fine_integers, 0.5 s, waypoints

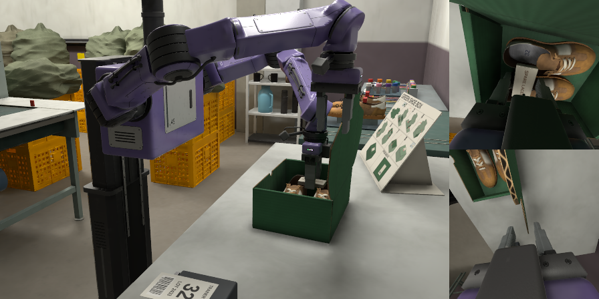R 592 -192 307, -1 0 -100, 100 -7 -1, 41. L 513 73 80, 0 0 -100, -6 -100 0, 54. Base. Camera 700 -1085 508, -36 89 -28, 93 37 -1
59205,-19168,30741,-22932,-21449,93,4099,51268,7326,7986,-31383,962,-56,5365,0,0,0

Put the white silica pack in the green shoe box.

59155,-19149,30789,-22935,-21453,88,4099,51349,9795,14640,-31394,962,-90,5366,-1,-1,4
